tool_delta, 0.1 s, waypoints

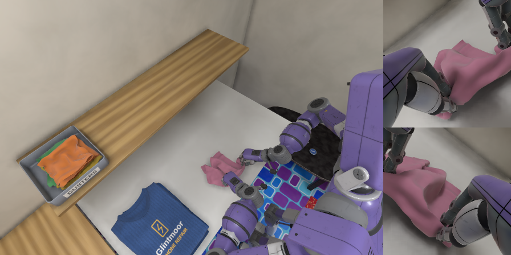R 282 1014 443, -16 99 0, -88 -14 45, 0, tips 15 37 125, 22 51 126, 5 51 126, -13 47 121. L 197 1013 343, -2 99 15, 58 14 -81, 0, tips 15 -40 126, 22 -53 126, 5 -51 126, -13 -47 122. Base. Camera 1826, 0 83 56, 100 0 0

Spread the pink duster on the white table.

R500500500t500500497i499507499m499510498r499517501 L500501500500500498500t501502496i499493499m499488499r500485500 B501499500
